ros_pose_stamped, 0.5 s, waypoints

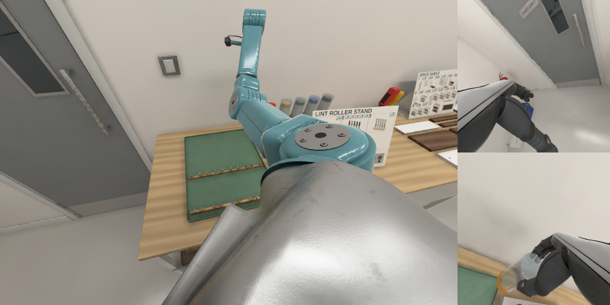R 404 -737 364, 0 0 -100, 44 -90 -1, 50, tips 16 13 125, 21 78 125, 4 78 125. L 458 334 529, 0 0 -100, -100 0 0, 96, tips 15 12 123, 21 -106 124, 4 -106 125. Base. Head -58 46. Camera 77 -69 620, 37 -59 -72, -85 -53 0
right_pose: {position: {x: 0.4038, y: -0.7371, z: 0.3643}, orientation: {x: -0.974, y: -0.225, z: 0.001, w: 0.003}}
right_gripper: {position: 0.0500}
right_thumb: {thumb_x: 0.0160, thumb_y: 0.0130, thumb_z: 0.1245}
right_index: {index_x: 0.0213, index_y: 0.0783, index_z: 0.1253}
right_middle: {middle_x: 0.0041, middle_y: 0.0778, middle_z: 0.1254}
left_pose: {position: {x: 0.4584, y: 0.3343, z: 0.5287}, orientation: {x: 0.707, y: -0.707, z: 0.001, w: 0.001}}
left_gripper: {position: 0.0960}
left_thumb: {thumb_x: 0.0151, thumb_y: 0.0120, thumb_z: 0.1231}
left_index: {index_x: 0.0212, index_y: -0.1057, index_z: 0.1242}
left_middle: {middle_x: 0.0041, middle_y: -0.1062, middle_z: 0.1253}
base: {forward: 0.0000, left: 0.0000, turn_left: 0.000}
head: {pan: -1.015, tilt: 0.799}

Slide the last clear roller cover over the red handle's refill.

right_pose: {position: {x: 0.2705, y: -0.7854, z: 0.3737}, orientation: {x: -0.989, y: -0.150, z: 0.002, w: 0.005}}
right_gripper: {position: 0.0350}
right_thumb: {thumb_x: 0.0170, thumb_y: 0.0410, thumb_z: 0.1195}
right_index: {index_x: 0.0203, index_y: 0.0609, index_z: 0.1222}
right_middle: {middle_x: 0.0047, middle_y: 0.0675, middle_z: 0.1231}
left_pose: {position: {x: 0.4583, y: 0.3344, z: 0.5290}, orientation: {x: 0.707, y: -0.707, z: 0.000, w: 0.000}}
base: {forward: -0.0002, left: -0.0002, turn_left: 0.000}
